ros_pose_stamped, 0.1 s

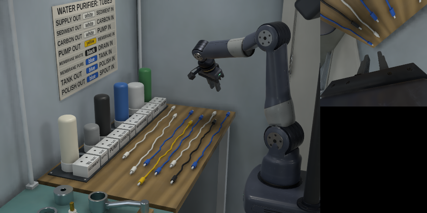R 396 -288 962, -13 -53 -84, 89 -43 14, 26. Base. Camera -53 1498 1526, 35 -87 -34, -93 -37 0
pose: {position: {x: 0.3959, y: -0.2885, z: 0.9621}, orientation: {x: 0.822, y: 0.492, z: -0.202, w: 0.204}}
gripper: {position: 0.0258}
base: {forward: 0.0000, left: 0.0000, turn_left: 0.000}

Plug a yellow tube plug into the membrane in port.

pose: {position: {x: 0.3954, y: -0.2881, z: 0.9428}, orientation: {x: 0.822, y: 0.492, z: -0.202, w: 0.204}}
base: {forward: 0.0002, left: 0.0000, turn_left: 0.000}
